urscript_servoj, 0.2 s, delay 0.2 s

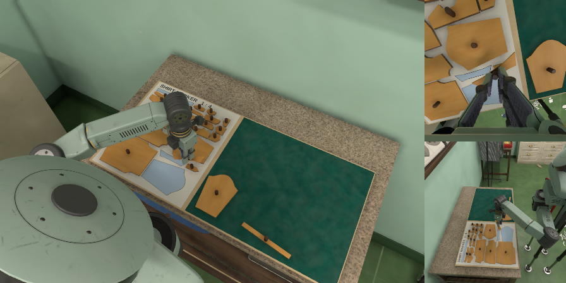R joints -94 100 71 128 70 98 -27, 539 161 87, 0 0 -100, -18 -98 0, 11. Torso joints 618. Base. Camera 136 -262 1042, 44 34 -84, 59 -81 -2
servoj([-1.6331, 1.7461, 1.2444, 2.2407, 1.2272, 1.7041, -0.4789])
rq_move(232)
set_torso([0.618])
set_base([0.000, 0.000, 0.0000])

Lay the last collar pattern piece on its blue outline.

servoj([-1.7668, 1.7489, 1.3005, 2.1812, 1.2731, 1.6848, 0.0681])
rq_move(255)
